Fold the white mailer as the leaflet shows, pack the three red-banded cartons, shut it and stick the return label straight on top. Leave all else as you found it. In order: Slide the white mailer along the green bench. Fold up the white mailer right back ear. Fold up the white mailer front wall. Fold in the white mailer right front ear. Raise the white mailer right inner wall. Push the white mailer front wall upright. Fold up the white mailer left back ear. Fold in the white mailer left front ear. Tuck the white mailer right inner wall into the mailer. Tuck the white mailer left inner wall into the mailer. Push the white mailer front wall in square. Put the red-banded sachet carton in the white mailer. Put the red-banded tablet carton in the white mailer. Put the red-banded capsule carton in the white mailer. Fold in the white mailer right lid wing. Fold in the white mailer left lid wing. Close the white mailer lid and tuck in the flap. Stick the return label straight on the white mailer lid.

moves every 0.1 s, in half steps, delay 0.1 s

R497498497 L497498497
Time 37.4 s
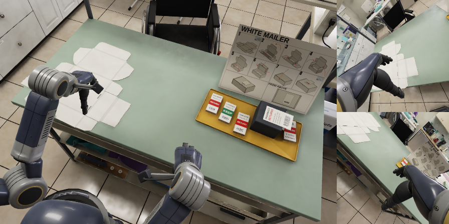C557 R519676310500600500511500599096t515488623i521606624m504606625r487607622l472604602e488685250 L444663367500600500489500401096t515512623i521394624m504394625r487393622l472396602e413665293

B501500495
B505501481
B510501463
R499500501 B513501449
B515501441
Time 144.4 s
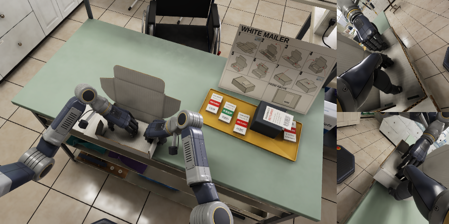C557 R500718351500600500404500527014t514535623i517564625m505563625r488562621l473562609e540676274 L465721365502600501404501527075t515499624i521408625m504408626r487408622l472407608e396703323

R506496509531508500500m500498500 Lm499499501
R506498511534508500500
R504500513535508499500i500498500m500497500
R506500511534508497500
R504502510533508499500e495536452 Lt498491500m500499501
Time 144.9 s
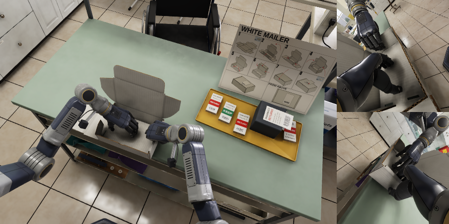C557 R501717354501596528406492532013t514535623i517563625m505562625r488562621l473562609e542684262 L465721365502600501404501527075t515499625i521408625m504408625r487408622l472407608e396703323

R506504511534508500500m501497499e489538452
R506504511534508500500
R506502511534508500500m500497498
R506502511534508500500t500501499
R504504513533508499500 Lt498491501
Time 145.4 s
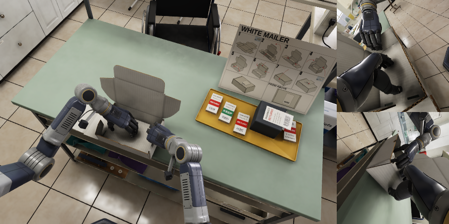C557 R502716358505582557408481535012t514534623i517562625m505561625r488562621l473563609e538695250 L465721365502600501404501527075t515498624i521408625m504407625r487408622l472407608e396703323

R506504511524506499500l499498500
R504502507511504500500
Lm500500501
Rt500501500i501500500m500500501r500501500l499498500
R504502504500500500500t500496502i504495500m499502501l499499500
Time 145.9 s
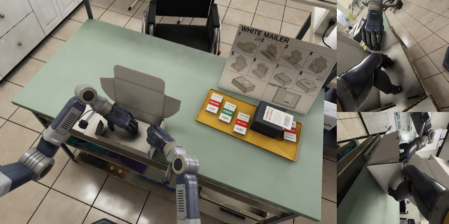C557 R502716360508571570409476535013t515533623i517562625m505561624r488562621l473563609e531702244 L465721365502600502404501527075t515498624i521408625m504407625r487408622l472407608e396703323

Lm499501501
Rt501498501i502499500r500501500
Rt501506498i500497498m500498499r500500501 Lt498490501
Rt501512497i500494497m500497499r500499500
Rt501513496i500492497m500496499l499498500 Lm500501501
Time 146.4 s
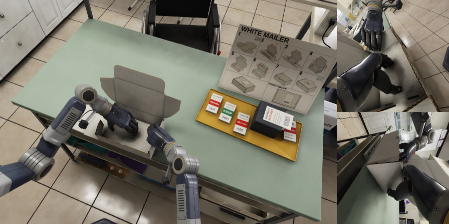C557 R503716360508570571409476535016t515531624i521561626m504563625r488564622l473564609e531702244 L465721365501600501404501527075t515499624i521408625m504408625r487408622l472407608e396703323

Rt501510497r500498499
Rm500497499l499496499
hold
hold
Rt501509497i499497499
R501508501
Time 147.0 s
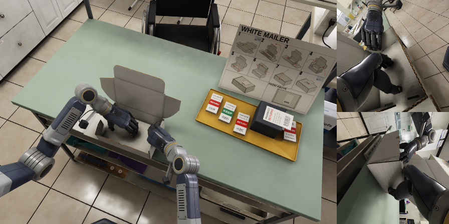C557 R503716360508571570409476535007t515536623i521557624m504560624r488563621l473564609e532702244 L465721365501600502404501527075t515499624i521408625m504408625r487408622l472407608e396703323

R501514501
R500518503
R500522503t503508498l500496499
R500524503l501496499 Lt499489500m500502502
R501528504t505507499l502495499 L497538500
